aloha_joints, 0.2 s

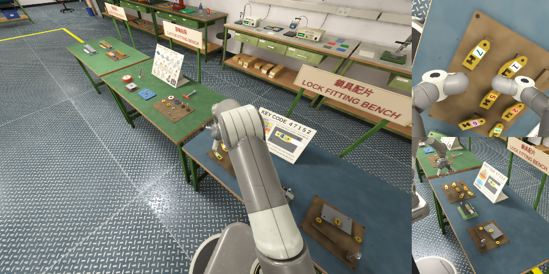R joints -52 53 -16 79 1 59 3, 548 430 126, -1 0 -100, 98 21 -1, 26, tips 0 -26 158, 30 119 162, 0 23 159, -30 124 158. Torso joints 929. Base. Camera 6 197 902, 55 33 -77, 51 -86 0
[-0.902, 0.927, -0.286, 1.378, 0.023, 1.036, 0.045, 0.17, 0.000, -0.026, 0.158, 0.030, 0.119, 0.162, 0.000, 0.023, 0.159, -0.030, 0.124, 0.158, 0.929, 0.000, 0.000, 0.000]

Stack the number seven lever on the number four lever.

[-0.933, 1.005, -0.338, 1.416, 0.166, 0.918, 0.339, 0.17, 0.000, -0.026, 0.157, 0.030, 0.125, 0.157, 0.000, 0.024, 0.160, -0.030, 0.125, 0.157, 0.929, 0.000, 0.000, -0.001]
